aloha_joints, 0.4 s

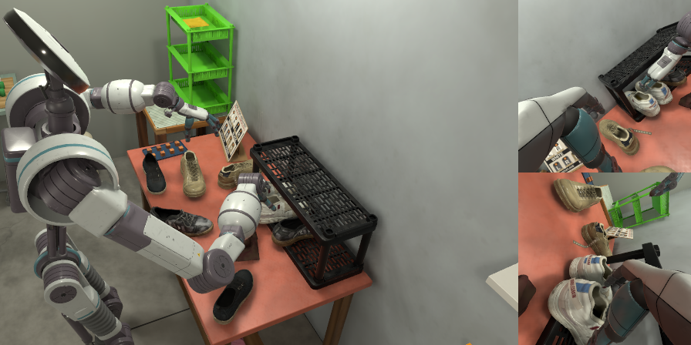R joints 51 21 -59 86 32 -45 -34, 772 58 144, 60 -13 -79, 22 98 0, 108, tips 21 -6 153, 30 122 155, 6 122 155. L joints 14 65 -10 119 52 -54 20, 601 388 306, 17 -4 -98, -95 25 -18, 110, tips 21 7 153, 30 -123 155, 5 -123 155. Torso joints 561. Base. Camera -20 -1189 1399, 40 69 -61, 88 -46 7
[0.243, 1.137, -0.171, 2.081, 0.901, -0.937, 0.348, 0.92, 0.021, 0.007, 0.153, 0.030, -0.123, 0.155, 0.005, -0.123, 0.155, 0.882, 0.366, -1.023, 1.500, 0.551, -0.778, -0.600, 0.91, 0.021, -0.006, 0.153, 0.030, 0.122, 0.155, 0.006, 0.122, 0.155, 0.561, 0.000, 0.000, 0.000]

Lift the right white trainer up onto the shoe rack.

[0.242, 1.138, -0.169, 2.082, 0.901, -0.936, 0.349, 0.92, 0.021, 0.006, 0.153, 0.030, -0.124, 0.155, 0.005, -0.123, 0.155, 0.895, 0.323, -1.043, 1.326, 0.596, -0.659, -0.672, 0.89, 0.021, -0.005, 0.153, 0.030, 0.120, 0.155, 0.006, 0.121, 0.155, 0.561, 0.000, 0.000, 0.000]
